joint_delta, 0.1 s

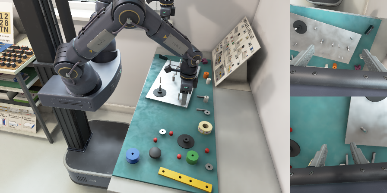R joints -10 50 0 87 -25 50 30, 524 -115 97, -1 1 -100, 4 100 1, 52. L joints -10 11 3 106 -22 69 21, 397 203 283, 0 0 -100, 0 100 0, 110. Torso joints 530. Base. Camera 461 -833 714, -12 74 -66, 99 16 0

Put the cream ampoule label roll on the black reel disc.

R561541505383507552415517 L500500500500500500500500 B500500500
